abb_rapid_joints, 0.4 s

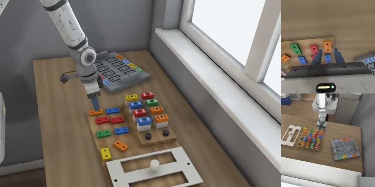R joints -14 30 127 -11 14 25, 499 99 54, 17 -1 -99, 0 100 0, 40. Torso joints 503. Camera 309 -837 776, 31 76 -57, 94 -32 7
MoveAbsJ [-14.0,30.0,127.0,-11.2,13.7,24.8], vmax, fine, tool0;
g_MoveTo 40.3;
Set_torso [502.8];

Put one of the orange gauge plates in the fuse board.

MoveAbsJ [-13.9,30.9,127.0,-11.5,12.7,25.1], vmax, fine, tool0;
